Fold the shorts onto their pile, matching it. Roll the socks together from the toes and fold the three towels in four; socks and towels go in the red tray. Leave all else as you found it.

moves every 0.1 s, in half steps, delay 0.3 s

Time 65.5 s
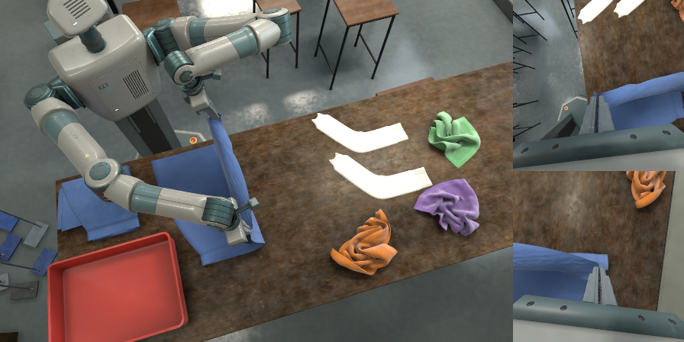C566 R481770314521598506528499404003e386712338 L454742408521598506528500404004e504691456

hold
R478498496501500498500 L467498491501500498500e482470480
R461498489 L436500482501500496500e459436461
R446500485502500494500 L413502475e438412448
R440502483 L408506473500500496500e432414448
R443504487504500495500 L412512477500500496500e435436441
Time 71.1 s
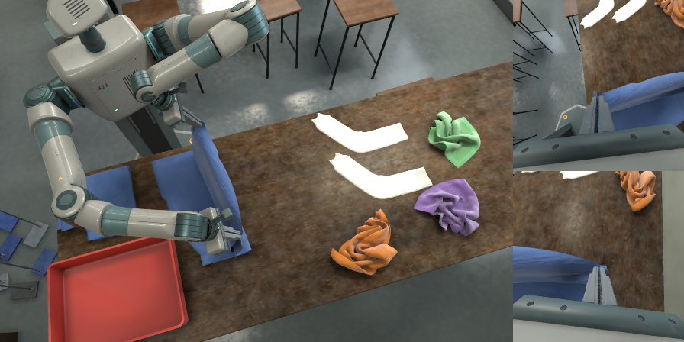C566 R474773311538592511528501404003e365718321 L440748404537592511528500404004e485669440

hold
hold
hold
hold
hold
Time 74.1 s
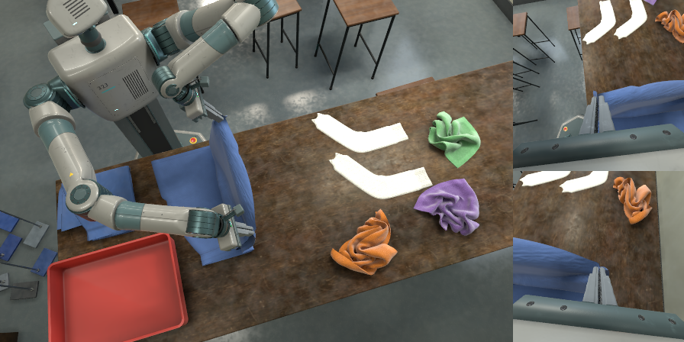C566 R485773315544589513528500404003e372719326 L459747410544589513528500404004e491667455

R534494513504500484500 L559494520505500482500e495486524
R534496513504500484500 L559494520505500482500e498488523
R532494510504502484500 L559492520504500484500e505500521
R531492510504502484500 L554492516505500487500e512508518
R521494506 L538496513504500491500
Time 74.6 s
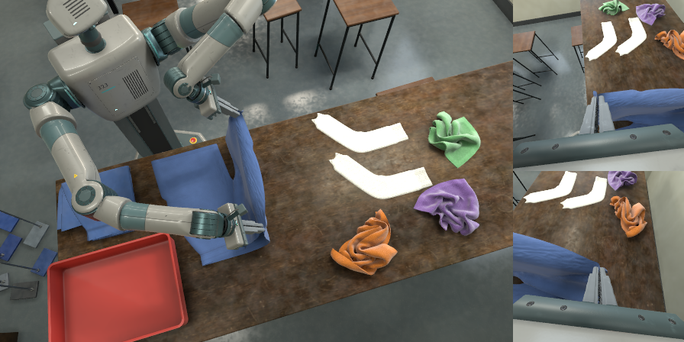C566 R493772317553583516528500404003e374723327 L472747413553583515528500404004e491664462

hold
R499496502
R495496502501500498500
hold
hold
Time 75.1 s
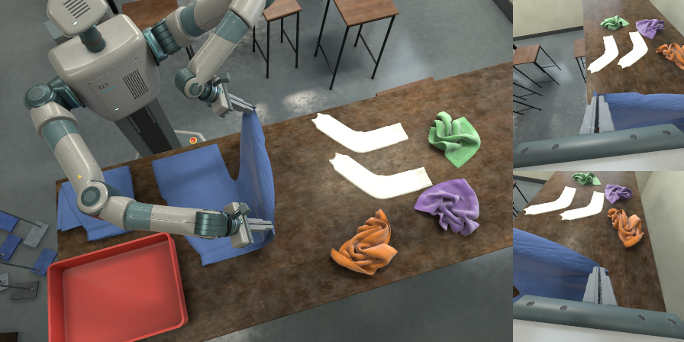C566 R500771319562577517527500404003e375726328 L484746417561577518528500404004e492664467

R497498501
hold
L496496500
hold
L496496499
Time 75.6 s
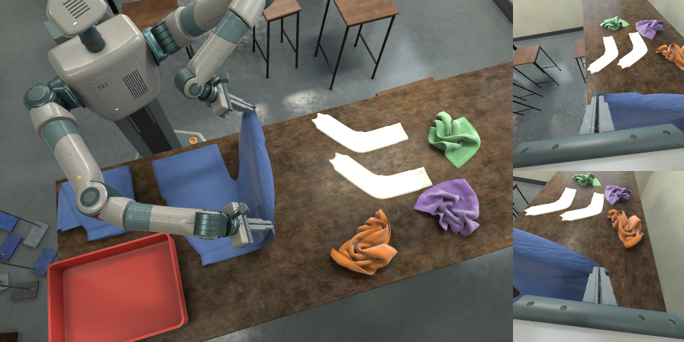C566 R500771319562576518527500404003e375727327 L484746417562577518528500404004e492664467

hold
hold
hold
hold
hold
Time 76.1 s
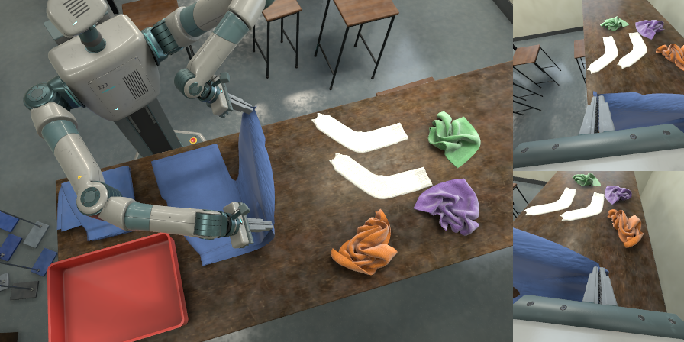C566 R500771319562576518527500404003e375727327 L484746417561577518528500404004e492664466

hold
hold
R482494497 L472492496
R468492494 L449486489
R455490489 L428484481
R449490487 L422484479e455472440
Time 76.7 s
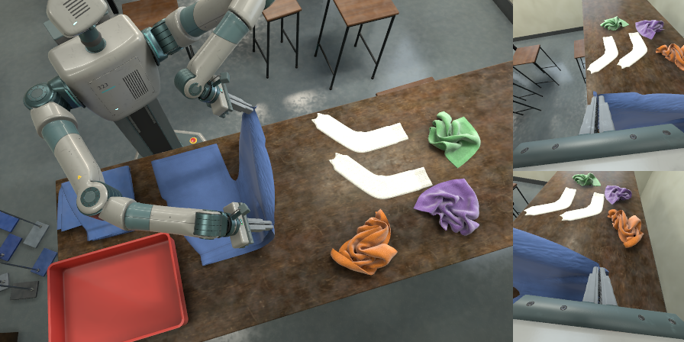C566 R500771319562576518527500404003e375727327 L484746417561577518528500404004e492664466

R451492488 L424490479e453474439
R455496489 L426494480500498500500e453478439
R457498490 L428498481e453484439
R457502490 L427502483e453488439
R457502490 L427504483e453490439
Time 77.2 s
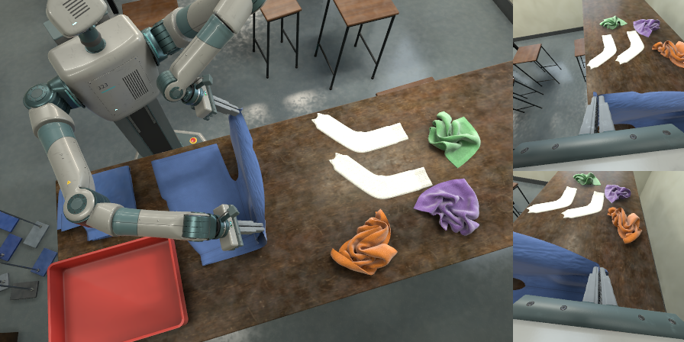C566 R491770317562576517527500404003e366726322 L470744413562576518527500404004e484658456

R456502492 L427508483e453492439
R457504490 L430512482
R459506490 L432516482
R461506491 L436520484
R461506491 L435524486
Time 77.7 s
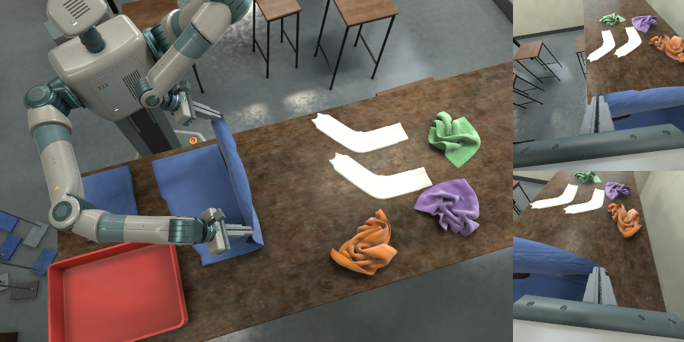C566 R482771314562576518527500404003e356727317 L454744408562576518528500404004e472654442

R461508491e468500488 L437526486
R461512491e472506489 L439528485
R462514492e469506490 L441530486
R464516493e471512491 L445534487
R466518493e473516492 L447536488e453518450
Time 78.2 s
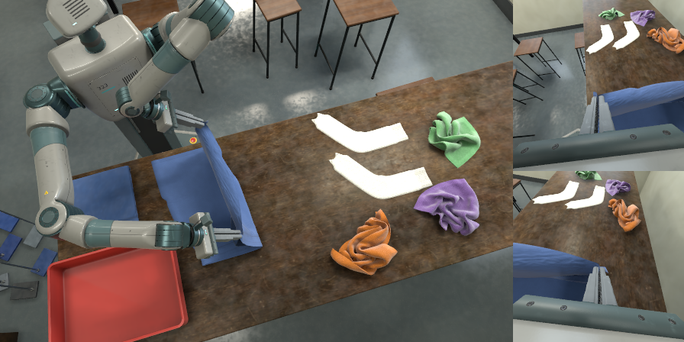C566 R474772311562576518527500404003e347728313 L441749404562576518528500404004e461654428

R466518493 L449538489
R466520493 L450540491
R469522492 L453544493
R471522493 L456544492
R472524494 L458544492
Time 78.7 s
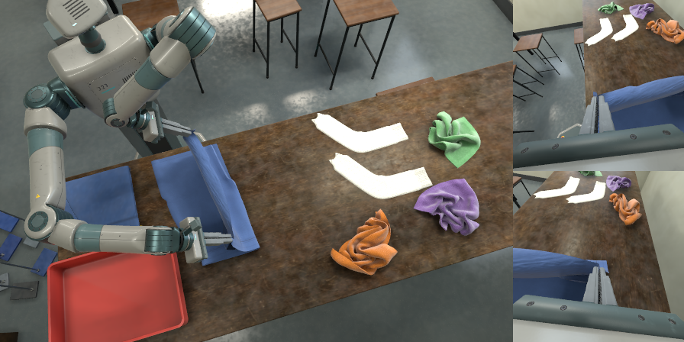C566 R465777309562576518527500404003e339730311 L427757400562576518528500404004e449658416

R472526496 L460546493
R472526496 L462548494
R474526494 L464550495
R476528495 L465550495
R478530496 L469552497e462536466
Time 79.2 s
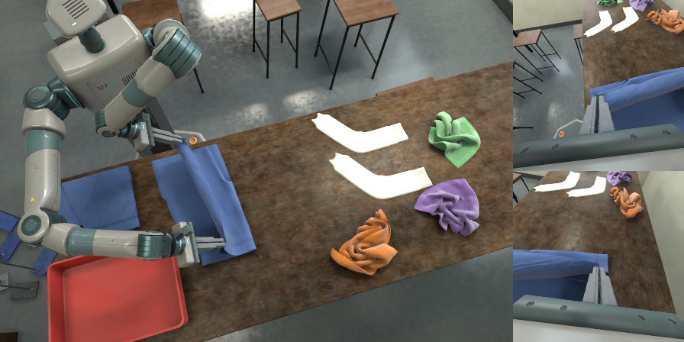C566 R459782307562576518527500404003e332734309 L418766398562576518528500404004e439664405

R480530497 L472552496e468540466
R480532497 L475554497e484556464
R482534495 L477556498e500574461
R484536496 L481556499e501574464
R488532498 L485552501e501570468
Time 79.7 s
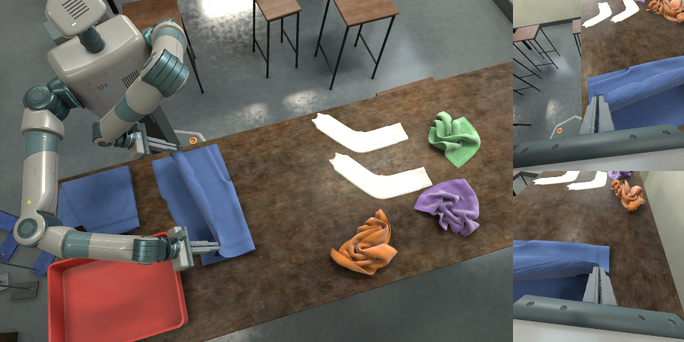C566 R453789305562576518527500404003e327737309 L410778396562576518528500404004e430673397

R491522501 L489536502e500550478
Le504530489
hold
hold
hold
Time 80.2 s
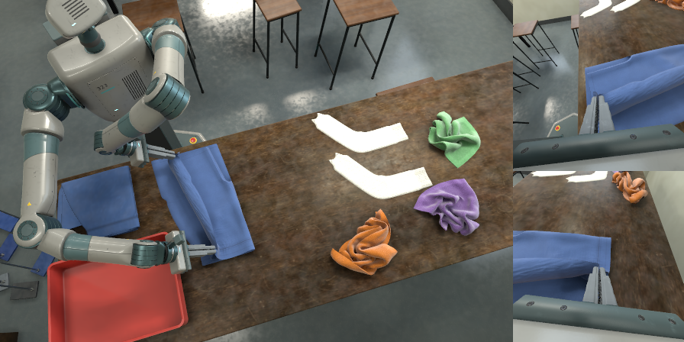C566 R450797304562576518528500404003e324742309 L405791395562576519528500404004e429687389

hold
hold
L502498505
R501496503 L504498506
hold
hold
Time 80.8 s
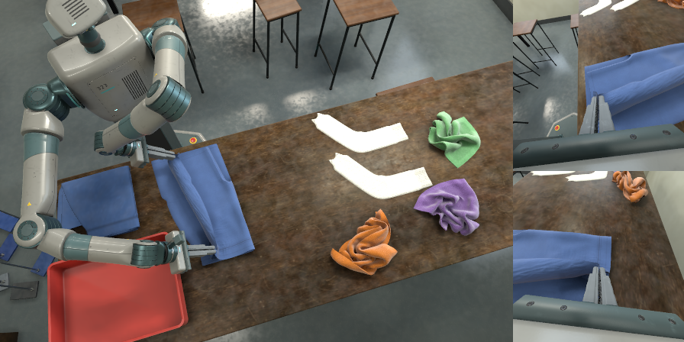C566 R449798304562576518528500404003e324742309 L405792395562576518528500404004e430688389

hold
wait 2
R497502501 L495508502e505518493
R494508500 L491516501499500502500e506534490
R492512499501500498500 L487524501e509544487
R490512498 L485524501e509546487
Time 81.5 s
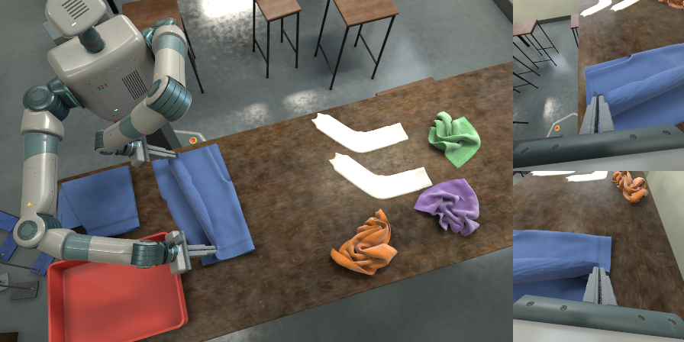C566 R449797304562576518528500404003e324742309 L405792395562576518528500404004e430688389

R492510499 L487524501499500502500
R492510499499500497500 L487524501
R492510499 L487524501499500504500
R490510498501500498500 L487524501
R492510499501500498500 L487524501e501530492
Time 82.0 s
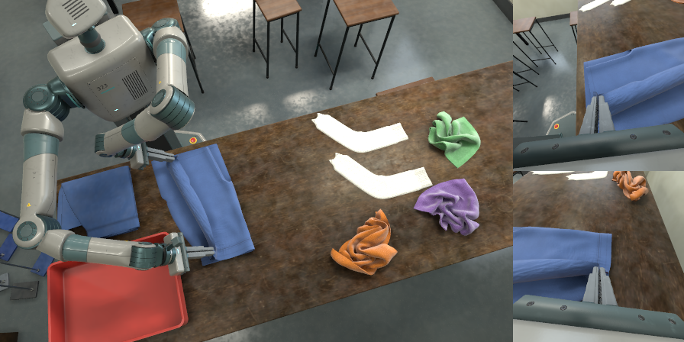C566 R448800303563576518528500404003e322744309 L403797394561577518528500404004e431696387

R492510499501500498500 L487522501499500502500e504538491
L490516503
R497502501
hold
L499498504
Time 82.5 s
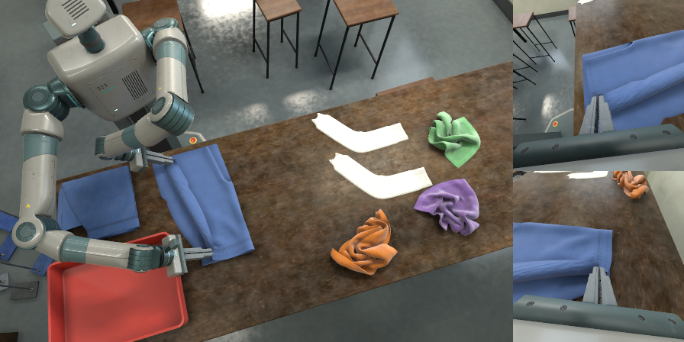C566 R446803302564575519528500404003e320746309 L400802394560578517528500404004e429702385

hold
hold
R499496502500500500510 L499498504501500503510
R499494502500500500524 L499496504501500503522
R497494501
R499494502498502499513 L497496501500500500514
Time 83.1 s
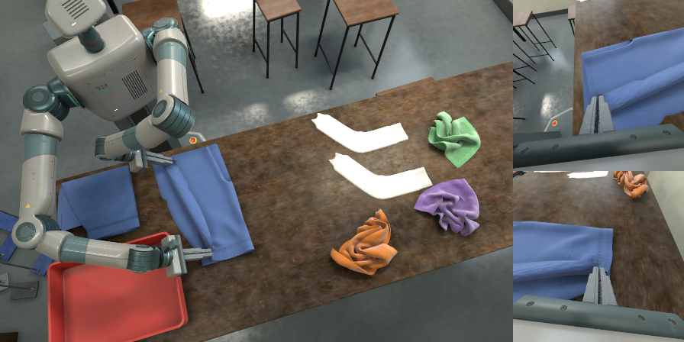C566 R445804302564574519528500404003e320746309 L399803394560578517528499404004e429704384

R497494503 L497496501
R497492503 L496494500
R487484499500500500500 L485482499
R480472497 L475472497
R472464496 L466464493
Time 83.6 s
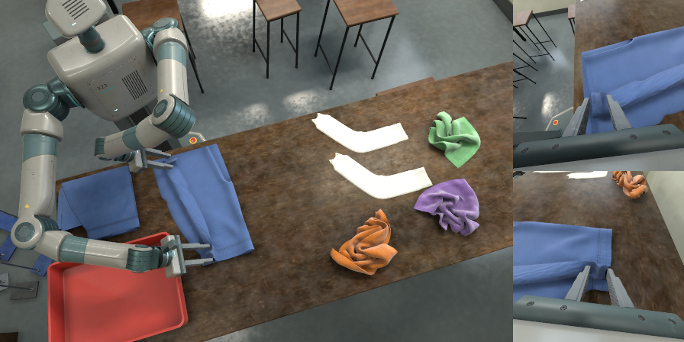C566 R445803302564574518528500404040e319746309 L399803394559579517528500404040e430704384

R471458497 L466462493
R477456504498498512500 L474458494497500507500
R487452510493498523500 L487456495494500517500
R494448517491500533500 L496454499493500523500
R495446519491500535500 L500454500493500525500
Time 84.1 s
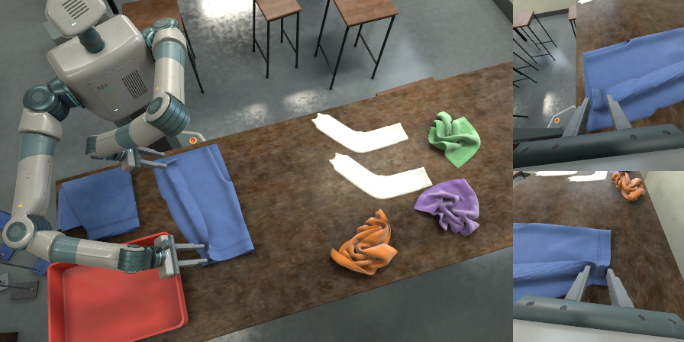C566 R440797301564574518527500404040e314743308 L393797392559579517528500404040e426701384

R490446515489500534500 L496454499493500525500
R486446514489500534500 L493454497493500525500
R486446514489500534500 L491454496493500523500
R488446515491500535500e571424515 L494452498493500523500
R489446517490500537500e572430519 L497452497493500523500
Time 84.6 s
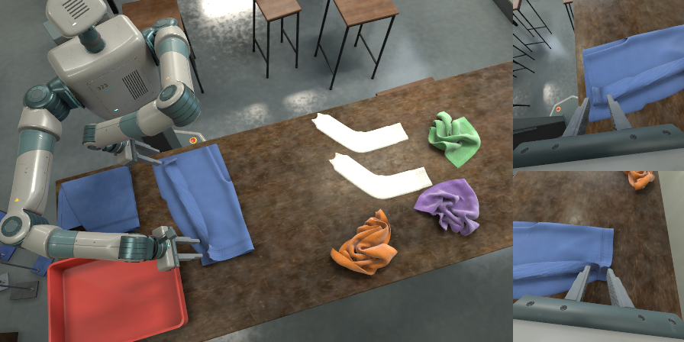C566 R438786303547587514528500404040e322729307 L392787391546588513528500404040e437693389

R490446515489500534500e567438521 L496454499493500523500
R493462512493500523500e547462516 L498468499495500518500
R495480507 L497486501
hold
hold
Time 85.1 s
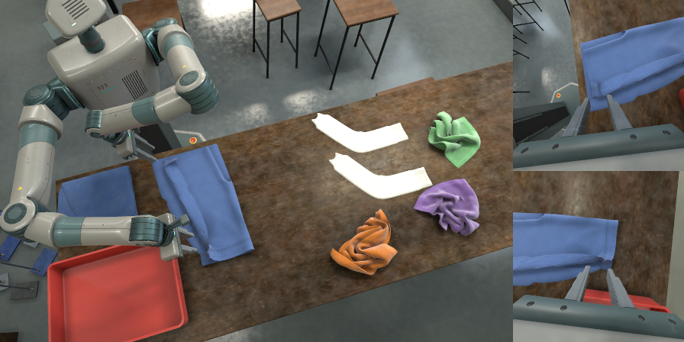C566 R435776305524597507528500404040e336713311 L390778389530595508527499404040e451689396

hold
hold
hold
R502498505
R502498505 L500498504
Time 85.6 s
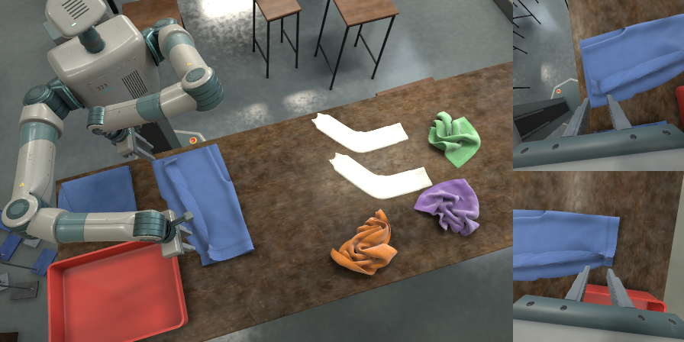C566 R434772306517598505528500404040e338710312 L389775389525597507527500404040e453689397

hold
R500498504
hold
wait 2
R510516519499496504510 L524514499498494506510
R520534536497490507520 L545530494496490511520
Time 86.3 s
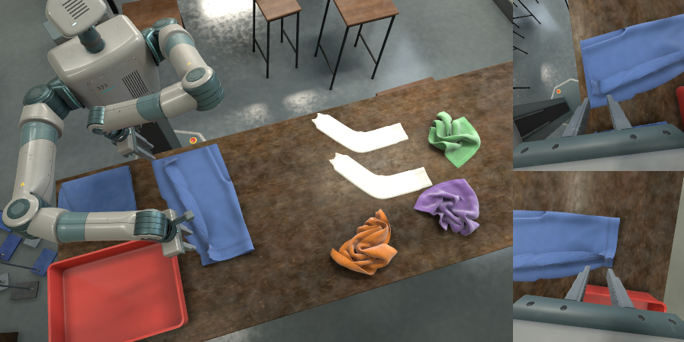C566 R435772306517598505528500404040e339710312 L390775389525597507527500404040e453689398

R531546548496488511500 L566542491494486515500
R534548552494486510510 L568544490494486515510
R532548551494486510500 L566542491494488515500
R528546549496486509510 L562542490492488514510
R527546547496488509500 L562542490492486514500
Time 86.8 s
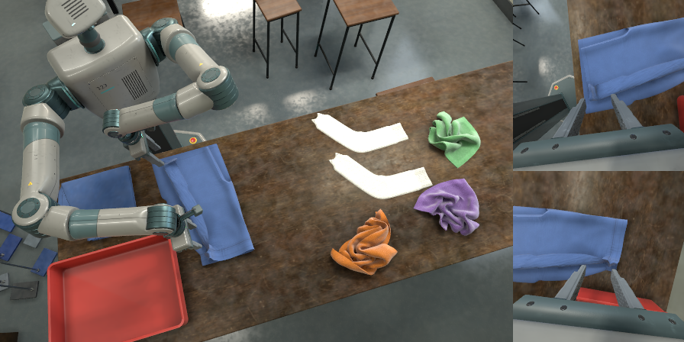C566 R438779312512599504533500406070e344712313 L398781388518598506533499406071e463693401

R529548548496488511510 L562542490492486514510e584546565
R531548548496488511500 L564542490494488515500e577548566
R529546548496488509500 L560542489494488515500e571548566
R517546532496492505500 L542542492
R506546517 L519544496496496505500
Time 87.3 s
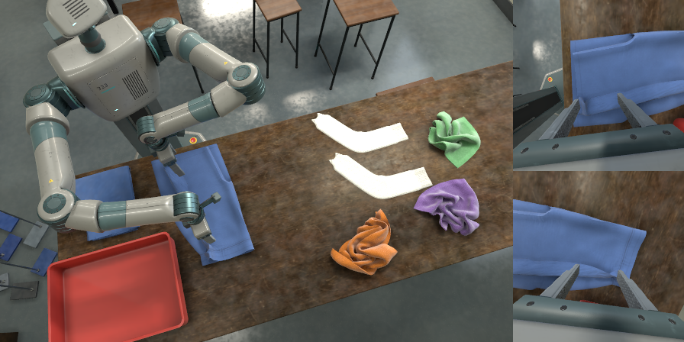C566 R445790323504600502543500410090e356716317 L412791385506600502543499410090e483704413

R499544504500498500500 L500544500
R496544500 L496544500
R497546501 L497546501
R498542499 L497542501
R493528497 L488528498
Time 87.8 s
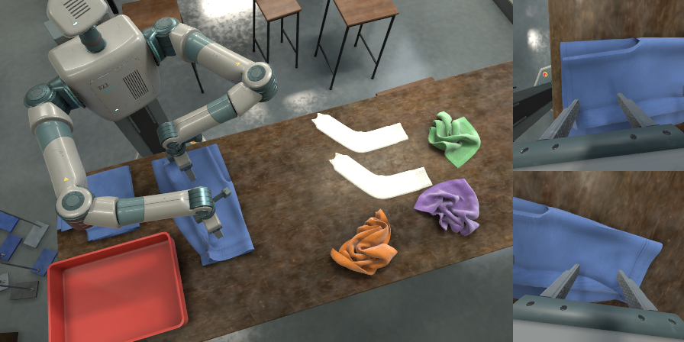C566 R449800328500600500547500412090e364721321 L419800384500600500547500412090e492713422

R481512495 L478512491
R475500493 L468502490
R474496490 L466498489
R474498490 L466498487
R476498491 L468498488
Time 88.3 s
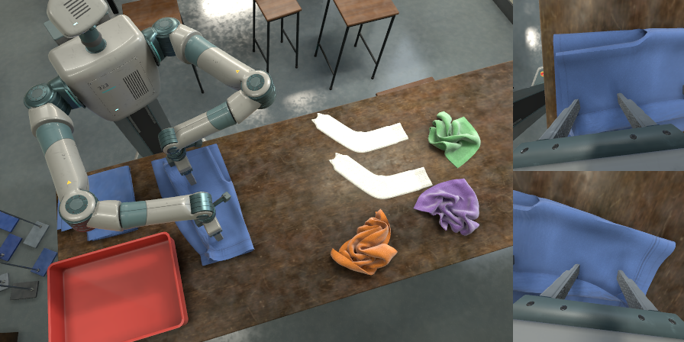C566 R447808327500600500547500412090e363726320 L417808383500600500547500412090e491719419

R476498491 L468498488e472498472
R476498491 L468498490
R474498490 L468498490
R474498490 L468500490500500500500
R476498491 L468498490
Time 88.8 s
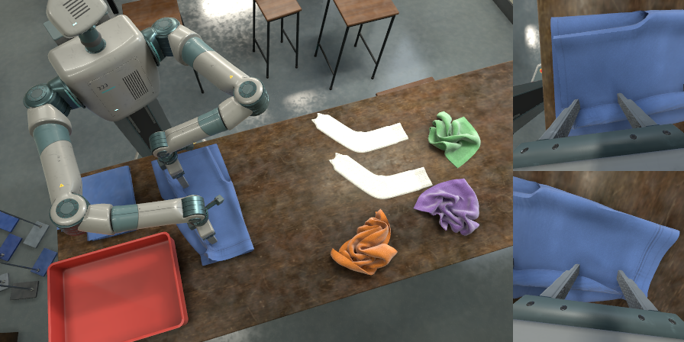C566 R441808324500600500547500412090e358726317 L410808380500600500547500412090e485720413

R476498491 L468498488
R475498493 L468498488
R475498493 L470498488
R484498496 L479498494
hold
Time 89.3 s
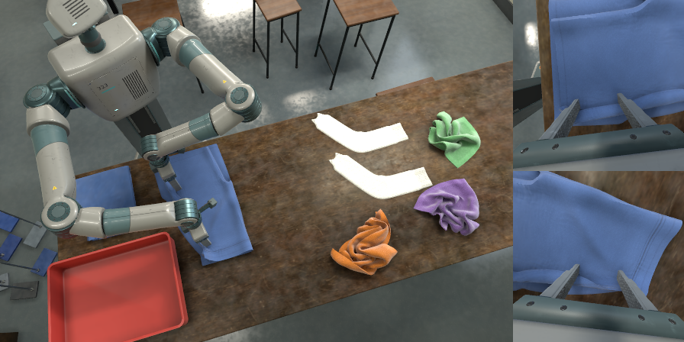C566 R436808322500600500547500412090e353726315 L403808377500600500547500412090e479720407

hold
hold
hold
hold
R497498501 L497498501
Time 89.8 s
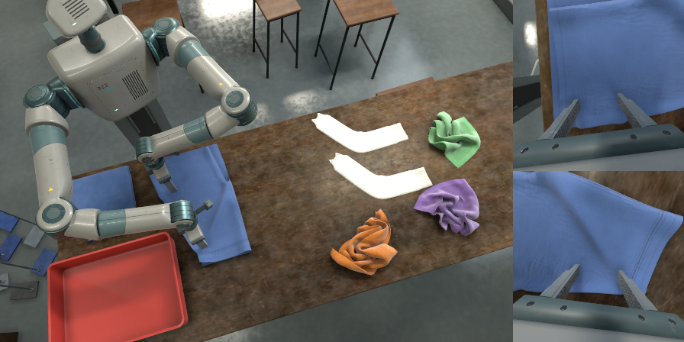C566 R433808321500600500547500412090e350726314 L399808375500600500547500412090e476720404

R496498499 L498498499
hold
hold
hold
hold
R499474504 L499474504
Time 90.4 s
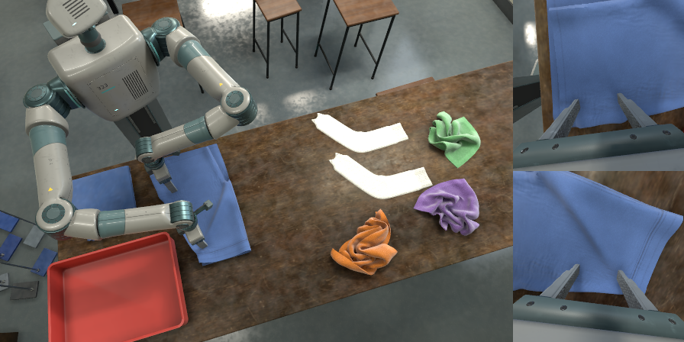C566 R433808320500600500547500412090e349726314 L399808375500600500547500412090e476720404

R499450504 L499450504
R499430502 L499432502
R497430503500500500496e501460503 L504432501500500500496
R491440507500498500500 L530442499499498502500
R481454510501496498493 L560454493499496502496
R477462515501494496500 L583462491499494504500e560482562
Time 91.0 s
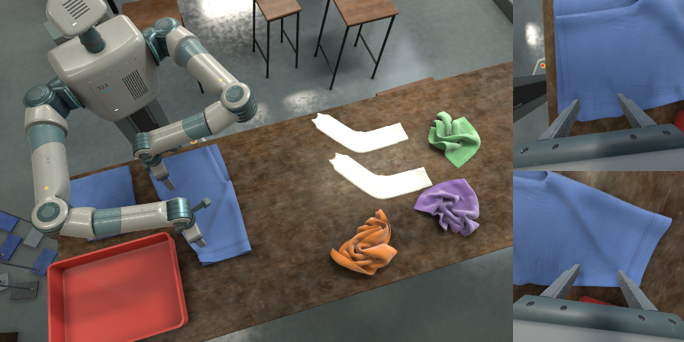C566 R433799320500600500547500412090e349722314 L399799375500600500547500412090e476716405

R475464514501494496496 L590464490499494504496e560484566
R475462516503494497500 L590464490497494503500e558488567
R473464515503494497496 L587462491497494503496e555490568
R473464513503494497500 L588462489497492503500e548490566
R473464513501494496496 L588464489499492504496
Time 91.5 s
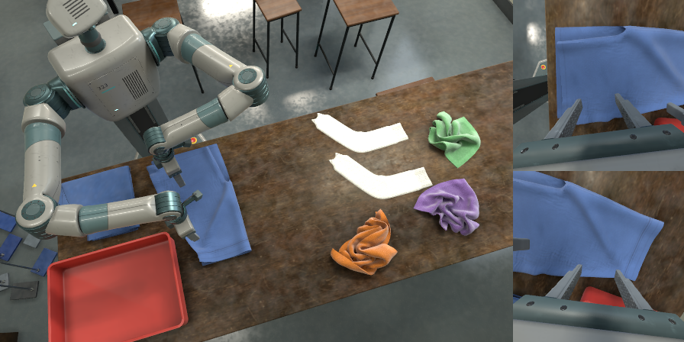C566 R429790322503600501550500414079e343715312 L414790373498600499550500414079e486709415

R473464513501494496500 L588464489499494502500
R475464516503494497497 L588464489497494501497
R473462515503494497500 L588464489497494501500
R473462515503494499496 L588464489497494503496
R473464513503494499500 L588464489497494503500
